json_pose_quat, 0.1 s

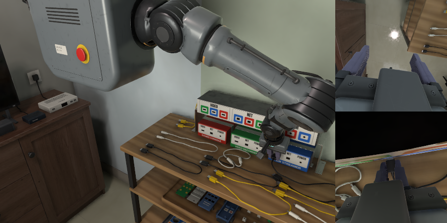R 439 -413 50, 45 0 -89, 1 -100 0, 19. L 357 370 358, 0 0 -100, 0 -100 0, 94. Base. Camera -471 -613 704, 69 55 -46, 60 -80 -5
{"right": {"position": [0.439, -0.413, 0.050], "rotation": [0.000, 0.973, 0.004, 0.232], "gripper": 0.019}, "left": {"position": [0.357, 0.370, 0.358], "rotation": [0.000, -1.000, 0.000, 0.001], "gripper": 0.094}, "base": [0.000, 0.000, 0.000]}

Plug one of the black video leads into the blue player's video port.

{"right": {"position": [0.459, -0.413, 0.057], "rotation": [0.002, 0.967, -0.001, 0.254], "gripper": 0.000}, "left": {"position": [0.360, 0.370, 0.359], "rotation": [0.000, -1.000, 0.000, 0.000]}, "base": [0.000, 0.000, 0.001]}
